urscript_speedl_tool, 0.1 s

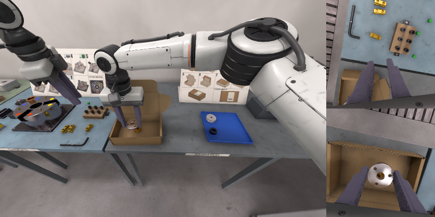R -130 358 289, 1 100 -1, -100 1 -3, 53. L -334 258 333, -1 99 17, -36 -16 92, 26. Base. Head -5 43. Camera 458, 0 68 73, 100 0 0

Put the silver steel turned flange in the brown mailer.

speedl(in_tool([0.010, 0.078, 0.210, 0.00, 0.00, 0.00]), a=5) # right
rq_move(181) # right
speedl(in_tool([0.000, 0.000, 0.000, 0.00, 0.00, 0.00]), a=5) # left
rq_move(203) # left
set_base([0.000, 0.000, 0.00])
set_head([0.00, 0.00])
